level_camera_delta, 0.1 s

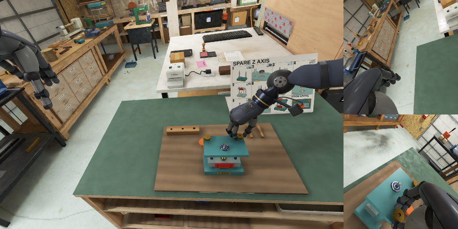R 194 476 403, 1 100 0, -99 1 -14, 17, tips 15 31 124, 24 63 125, 7 64 125, -10 41 58, -21 40 52. L -288 149 299, 0 100 0, 44 0 -90, 96, tips 15 12 123, 21 -106 124, 4 -106 125, -13 -107 122, -28 -104 102. Base. Camera 646, -9 64 76, 99 13 0

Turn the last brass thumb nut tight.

R501500501500534500485t501509497i499494498m500494498r500501498l500501499 L500500501500500500500
